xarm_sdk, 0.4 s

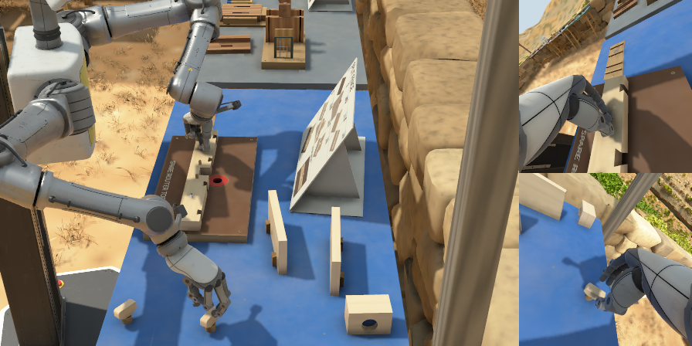R 341 -653 854, 0 0 -100, 75 -67 0, 33, tips 15 26 134, 26 75 136, 7 75 135, -11 44 71. L 425 18 840, 3 -1 -100, 26 -96 2, 0, tips 18 -42 122, 19 -63 123, 7 -48 71, -11 -45 63. Camera 227 -1806 1923, 16 82 -54, 98 -20 -1
right.set_servo_cartesian([341.0, -652.8, 853.8, -179.9, 0.1, 48.2])
right.set_gripper_position(269)
right.move_thumb(14.6, 26.2, 134.0)
right.move_index(25.7, 75.1, 135.6)
right.move_middle(7.3, 75.4, 135.2)
right.move_ring(-11.0, 43.9, 70.9)
left.set_servo_cartesian([425.3, 18.4, 839.5, 179.0, -1.4, 15.2])
left.set_gripper_position(0)
left.move_thumb(18.3, -41.9, 122.0)
left.move_index(18.9, -62.6, 122.7)
left.move_middle(6.9, -47.8, 70.6)
left.move_ring(-10.9, -45.1, 62.8)

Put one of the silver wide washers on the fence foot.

right.set_servo_cartesian([340.9, -652.7, 853.8, -179.9, 0.1, 48.2])
right.set_gripper_position(272)
right.move_thumb(14.4, 26.5, 134.0)
right.move_index(25.6, 75.1, 135.6)
right.move_middle(7.3, 76.0, 135.4)
right.move_ring(-11.0, 44.0, 70.9)
left.set_servo_cartesian([425.6, 18.5, 840.7, 179.0, -1.4, 15.2])
left.set_gripper_position(160)
left.move_thumb(15.1, -25.8, 121.7)
left.move_index(16.8, -75.9, 123.3)
left.move_middle(6.9, -47.1, 80.2)
left.move_ring(-10.9, -43.9, 71.4)
